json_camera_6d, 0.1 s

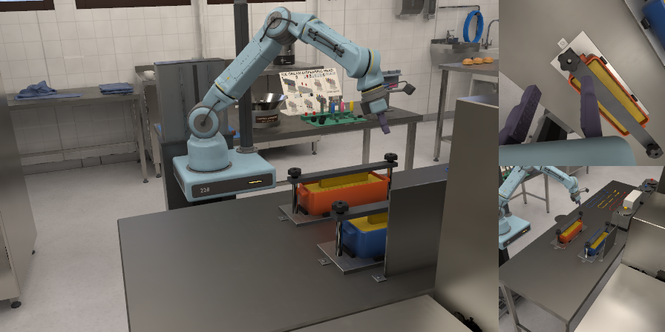R 381 -103 1212, 37 92 12, -21 20 -96, 50. Base. Camera 533, -4 -94 -33
{"arm": {"position": [0.381, -0.103, 1.212], "rotation": [0.908, -0.326, -0.264, -0.205, 0.203, -0.957], "gripper": 0.050}, "base": [0.000, 0.000, 0.000]}

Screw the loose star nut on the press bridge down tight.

{"arm": {"position": [0.373, -0.124, 1.211], "rotation": [0.847, -0.456, -0.273, -0.228, 0.151, -0.962], "gripper": 0.050}, "base": [0.000, 0.000, 0.000]}
